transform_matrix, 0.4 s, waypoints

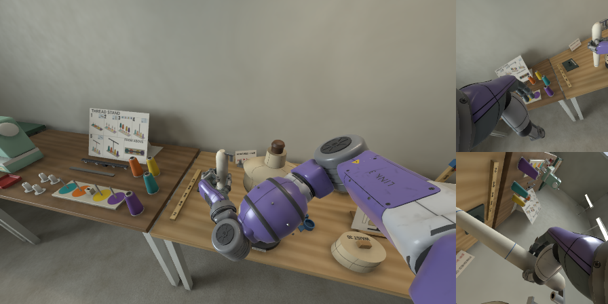R 519 -164 277, 73 -68 0, 68 73 0, 30, tips 16 24 124, 23 68 125, 6 68 125, -11 43 55. L 431 304 441, 0 0 -100, -94 34 0, 66, tips 15 -6 125, 24 -87 125, 6 -88 125, -10 -40 66. Base. Camera 144 -33 646, 76 -31 -57, -38 -93 0
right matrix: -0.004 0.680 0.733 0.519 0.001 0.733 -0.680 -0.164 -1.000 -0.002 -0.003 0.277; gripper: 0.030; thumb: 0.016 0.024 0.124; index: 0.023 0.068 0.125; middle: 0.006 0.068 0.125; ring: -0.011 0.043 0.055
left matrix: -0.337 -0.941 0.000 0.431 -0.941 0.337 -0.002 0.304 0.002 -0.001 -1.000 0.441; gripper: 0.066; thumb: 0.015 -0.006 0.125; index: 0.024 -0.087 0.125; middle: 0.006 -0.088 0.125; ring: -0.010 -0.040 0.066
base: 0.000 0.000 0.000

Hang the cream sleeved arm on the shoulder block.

right matrix: -0.003 0.680 0.733 0.523 -0.001 0.733 -0.680 -0.197 -1.000 -0.003 -0.002 0.273; gripper: 0.014; thumb: 0.017 0.046 0.118; index: 0.022 0.057 0.122; middle: 0.006 0.059 0.122
left matrix: -0.337 -0.941 0.000 0.431 -0.941 0.337 -0.001 0.303 0.001 0.000 -1.000 0.441; gripper: 0.067; middle: 0.006 -0.087 0.125
